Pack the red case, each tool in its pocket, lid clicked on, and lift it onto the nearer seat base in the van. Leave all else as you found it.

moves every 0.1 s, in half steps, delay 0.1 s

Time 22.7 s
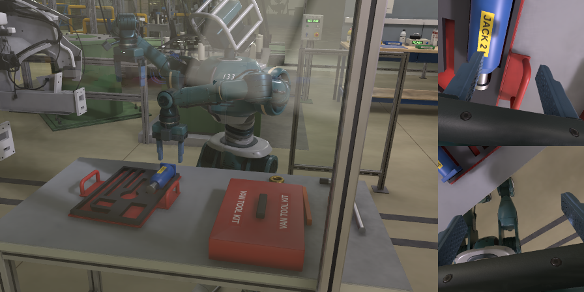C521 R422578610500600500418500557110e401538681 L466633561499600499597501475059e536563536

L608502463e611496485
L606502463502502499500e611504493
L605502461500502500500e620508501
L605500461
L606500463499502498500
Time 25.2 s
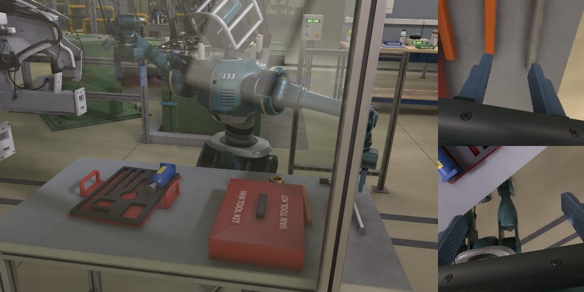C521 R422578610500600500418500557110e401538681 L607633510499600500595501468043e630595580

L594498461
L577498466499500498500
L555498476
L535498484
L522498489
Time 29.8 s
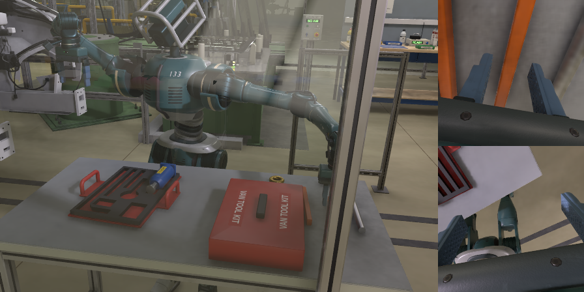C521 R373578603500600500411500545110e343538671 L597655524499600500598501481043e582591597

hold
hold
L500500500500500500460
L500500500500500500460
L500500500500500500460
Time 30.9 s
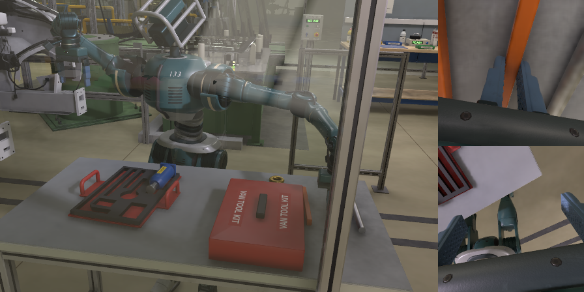C521 R373578603500600500411500545110e343538671 L597658524500600500598501481015e582591596

L498444501
L496418499
L490404501
L469404502e500502500
L443418506
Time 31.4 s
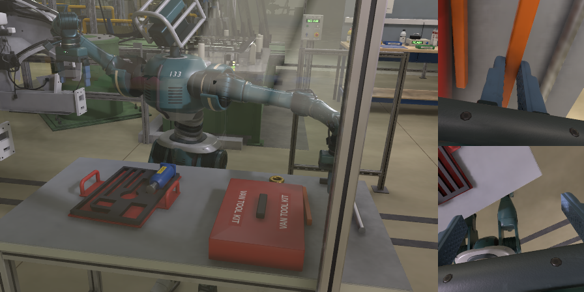C521 R373578603500600500411500545110e343538671 L595640524500600500598500481015e582590598

L416446508
L400474510500502500500
L392492510
L390498511e498502494
L390500511e496502487
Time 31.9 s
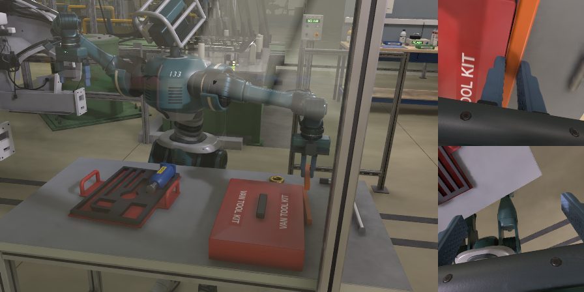C521 R373578603500600500411500545110e343538671 L571630526500600499598499480015e583591599

L390500511501502502500e493498479
L388502511
L388500511
L389502513
L391500513
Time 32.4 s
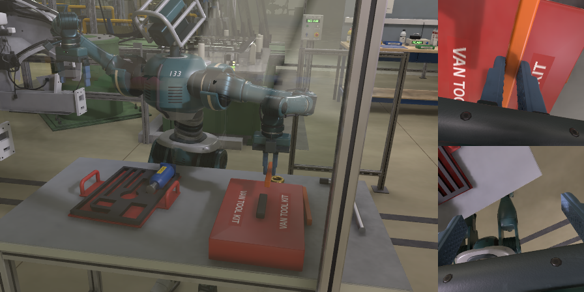C521 R373578603500600500411500545110e342537671 L542629529500600499598500479015e581589594

L391500513501502502500
L389500515
L390500519
L392500523
L393500527500502500500
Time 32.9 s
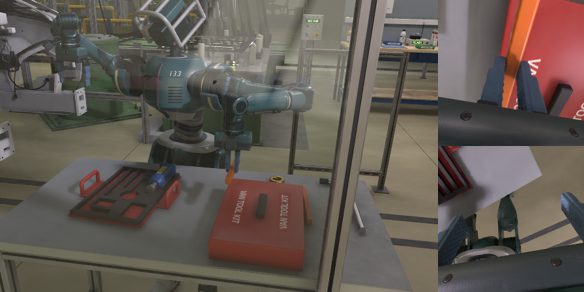C521 R373578603500600500411500545110e342537671 L513630533500600500598500478015e575581580

L394500529
L397500532e442464439
L398498536e435462441
L399498537e429464443
L398498542501502502500
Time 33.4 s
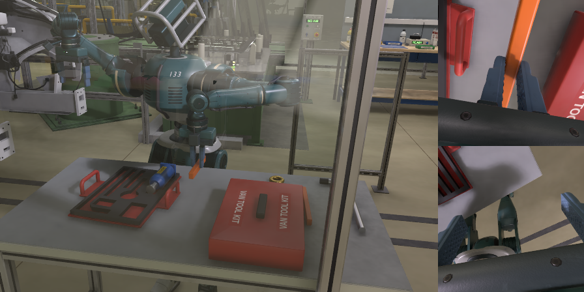C521 R373578603500600500411500545110e343538671 L485630542500600500597500478015e560572563

L400500543
L401500545
L402500549
L405498550498502501500e397474468
L405498550e393474476
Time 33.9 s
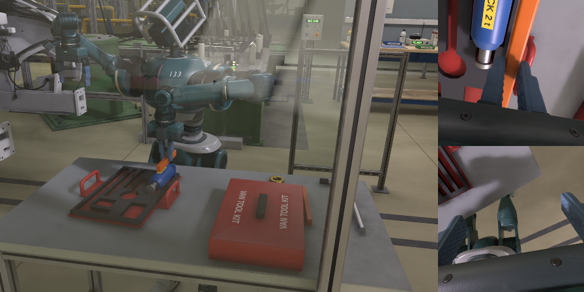C521 R373578603500600500411500545110e343538671 L459630554500600500597500477015e536566550

L405500550e393480482
L407508549
L414522545
L432546535
L451566524
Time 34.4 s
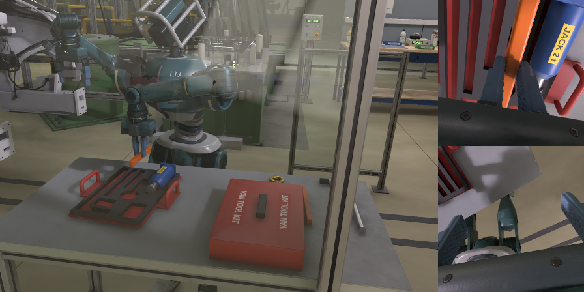C521 R372578603500600500411500545110e343538671 L435633567500600499597500476015e507562545

L475566513
L493552504
L500528500
hold
L500500500
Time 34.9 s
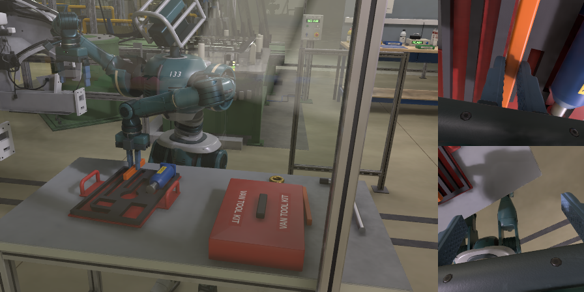C521 R373578603500600500411500545110e343538671 L430646570499600499597500476015e497569545

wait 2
L499506498
L499516498500502500500
L500526500
L502530499
L502526499
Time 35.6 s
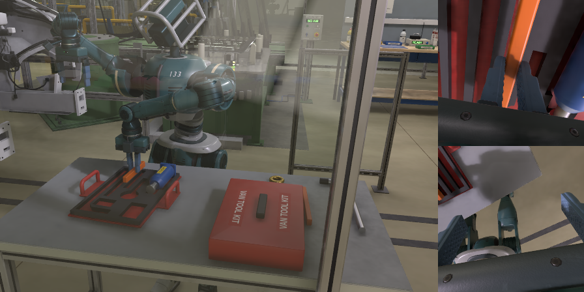C521 R373578603500600500411500545110e343538671 L430649570499600499597500475015e497571544

L500518500
L500516500
L500516500
L500512500
L500508500
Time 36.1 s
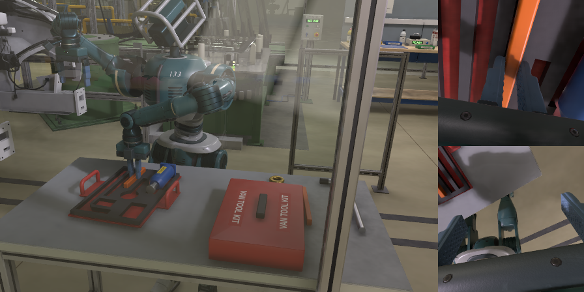C521 R373578603500600500411500545110e343538671 L430655569499600499597500475015e496574544

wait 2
L500504500500500500500
hold
L500504500500500500510
L500504500500500500508
hold
